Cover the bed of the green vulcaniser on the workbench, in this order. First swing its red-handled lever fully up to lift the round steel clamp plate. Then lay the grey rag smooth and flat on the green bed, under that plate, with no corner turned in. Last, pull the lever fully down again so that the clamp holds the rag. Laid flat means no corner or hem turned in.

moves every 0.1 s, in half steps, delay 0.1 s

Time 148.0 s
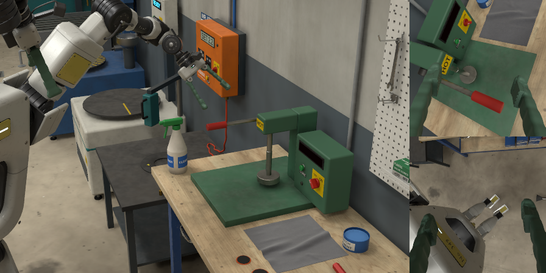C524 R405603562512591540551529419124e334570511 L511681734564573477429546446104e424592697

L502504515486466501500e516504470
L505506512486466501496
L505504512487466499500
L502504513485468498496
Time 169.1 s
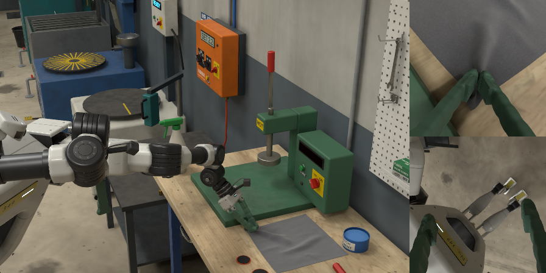C524 R430671551486585551539552424124e371628493 L544787672559576473458501409001e467695636

hold
hold
hold
L500496500
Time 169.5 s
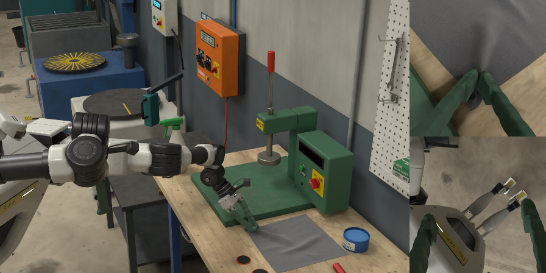C524 R430671551486585551539552424124e371628493 L544787672559576473458501409001e467695636

L499486502
L499470502
L498456503
L499448506e499450506
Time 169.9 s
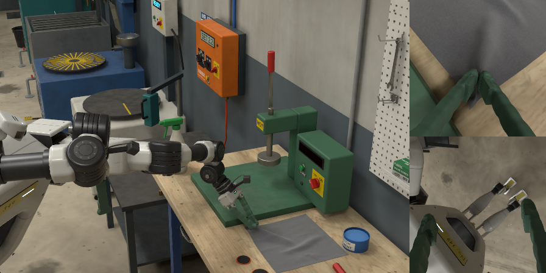C524 R430671551486585551539552424124e371629493 L543783673559576473458501409001e467693636

L499448506499500502500e498442515
L496462519e501444531
L492476533e499452541
L487490546e504466551
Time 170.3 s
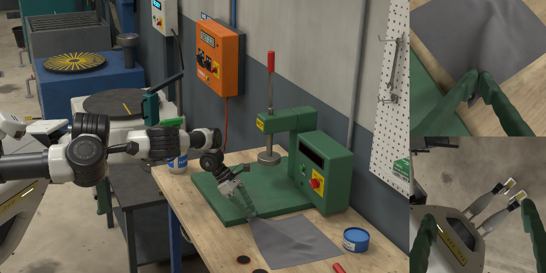C524 R430671551486585551539552424124e371628493 L543773676559576473458500409001e467682639

L486498552e505474559
L486500552e504482556
L486502552e501482554
L487500550e499478557
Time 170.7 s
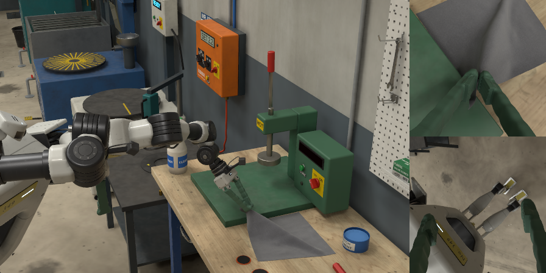C524 R430671551486585551539552424124e371629493 L539773687559576473458500409001e467676651

L486502547
L492512530
L498522511
L502526497
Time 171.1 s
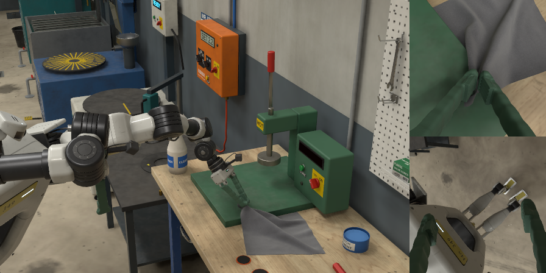C524 R430671551486585551539552424124e371629493 L537774695559576473458500409001e467674661

L504526489
L503522488
L503518490500500500530
hold
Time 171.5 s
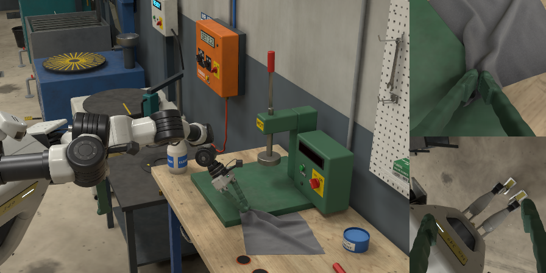C524 R430671551486585551539552424124e371629493 L537779693559576473458500409001e468678660

L501504498
hold
hold
hold
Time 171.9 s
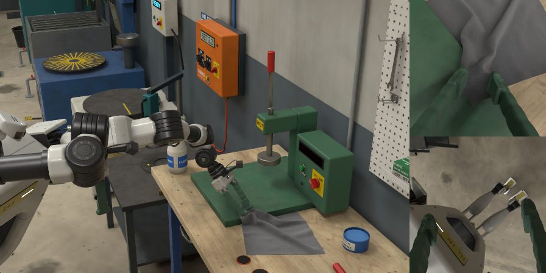C524 R430671551486585551539552424124e371629493 L538779692559576473458500409030e468678660

L500508504
L496508514
L494508522
L493508519
hold
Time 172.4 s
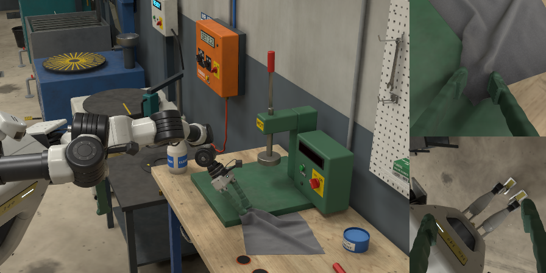C524 R430671551486585551539552424124e371629493 L537779694559576473458500409031e468678661

hold
L499508502
hold
hold
L499498502
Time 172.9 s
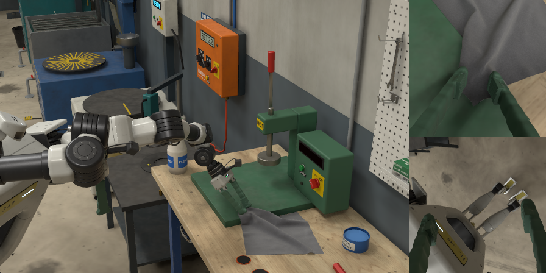C524 R430671551486585551539552424124e371629493 L537779695559576473458500409031e468678662

L499486502
L503466502500498500500
L506454501500494500500
L515462498500484500500
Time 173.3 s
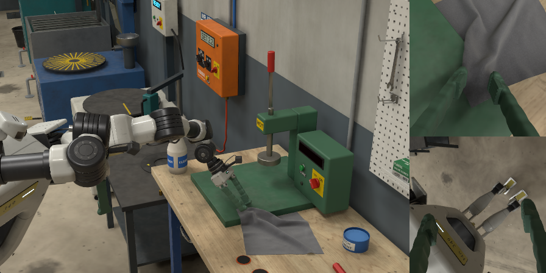C524 R430671551486585551539552424124e371629493 L537775695559576474459500409032e468676661

L527480497500474500497e493478461
L536494498500468500500e493484454
L539502500502464501500
L539504497502464501500
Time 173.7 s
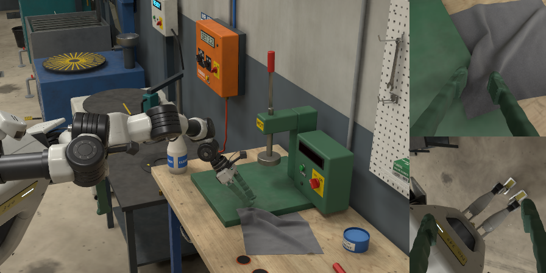C524 R430671551486585551539552424124e371628493 L543771695563576485478499403029e466671654

L537500496501464498500
L537500496501462498500
L536502498502464501500
L523500500502478501500e495514465
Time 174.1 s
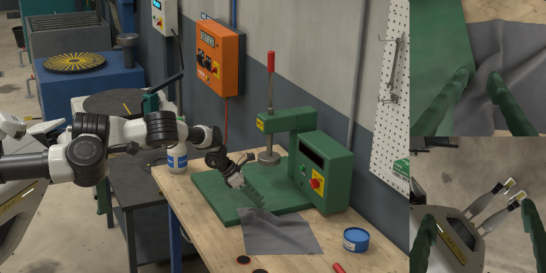C524 R430671551486585551539552424124e371628493 L552771695564576503505499400029e465671642

Le499522474
Le500526477
L504500500501494498497e501528475
L522500499500480500500e496528467
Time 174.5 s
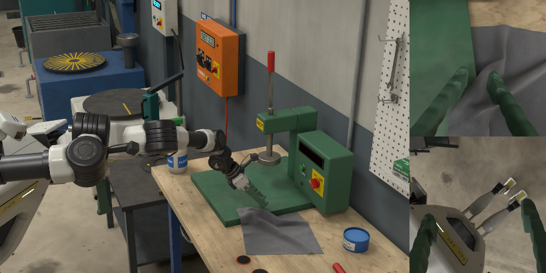C524 R430671551486585551539552424124e371629493 L554771695564577507512500401029e465675636

L527504497500474500500e496528467
L518500497e496526475
Le499528483
Le499528486
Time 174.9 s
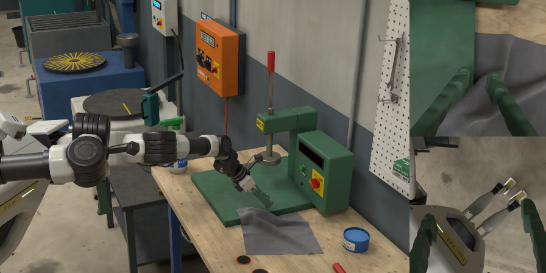C524 R430672551486585551539552424124e371628493 L558771695562577515524500403026e464681630

L509500501500490500500
L523502500500476500500e498524485
L534502497500468500497e498528485
L537504496500464500500e498520492
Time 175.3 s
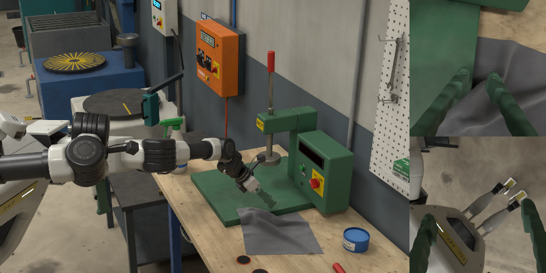C524 R430671551486585551539552424124e371629493 L561771694560577522535500406026e464686627

L539500497501462498500e504512505
L536500498500464500500
L536500498500464500500
L536504498500464500500
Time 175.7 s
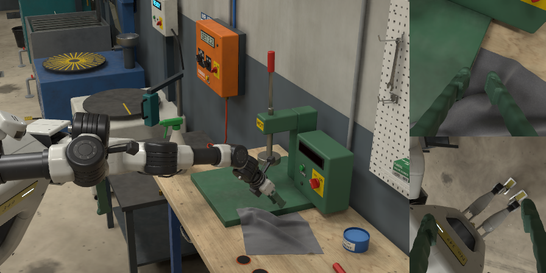C524 R430671551486585551539552424124e371628493 L569771694552577537559500419023e465690629

L529502498501472498500
L514500499
hold
L498498499
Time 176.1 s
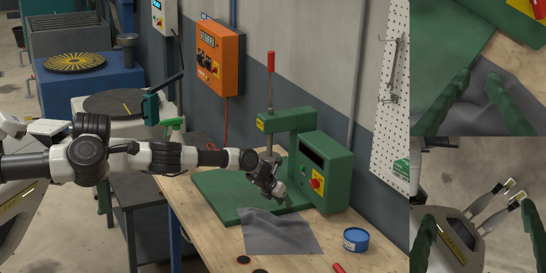C524 R430671551486585551539552424124e371628493 L574772694545577546572500430023e467693636

hold
L504502500
L510506503503500499500
L521510508505500496500
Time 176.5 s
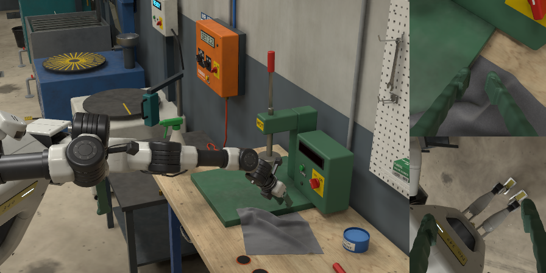C524 R430671551486585551539552424124e371628493 L574772694546576546571500430023e467693636

L532514512507500492500
L543518518508500491500
L547524519508500491500
L539524516507500492500
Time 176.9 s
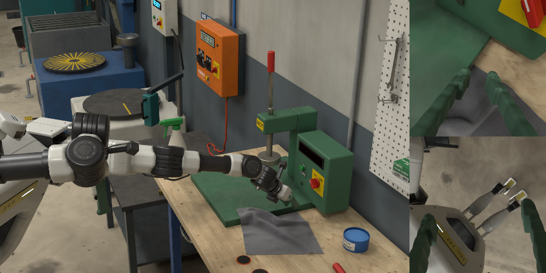C524 R430671551486585551539552424124e371628493 L582775697549572550572500430023e469700643

L523524509506500494500
L511522502
L504522498
L502524501
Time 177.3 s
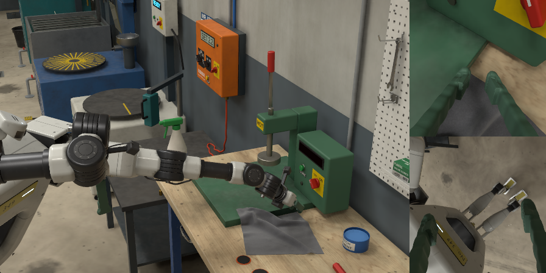C524 R430671551486585551539552424124e371628493 L586780699551568553572500431023e470709653

L502524501
L501524503
L500524500
L501520498
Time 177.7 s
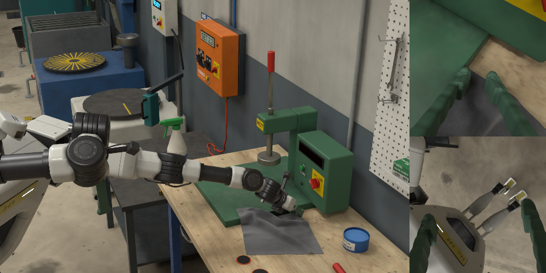C524 R430671551486585551539552424124e371628493 L586785699551568553572500430022e469713657

L502510501
L499506502500502500497
hold
L500506500
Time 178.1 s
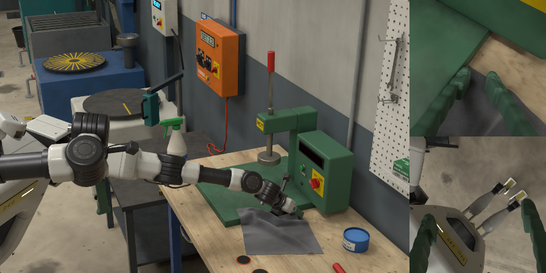C524 R430671551486585551539552424124e371628493 L586787699552568552571500430021e469716659

hold
L500506500499500502490
L500504500499500502490
L499504502500500500494
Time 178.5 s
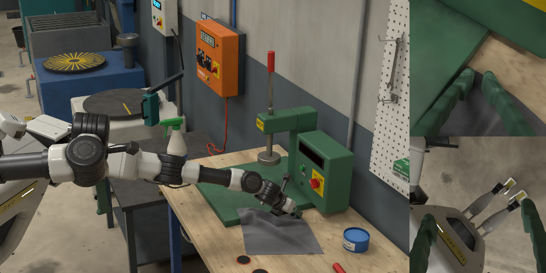C524 R430671551486585551539552424124e371628493 L586787699551568552571500430009e469716660

hold
L499502497500500500495
L500502500
hold
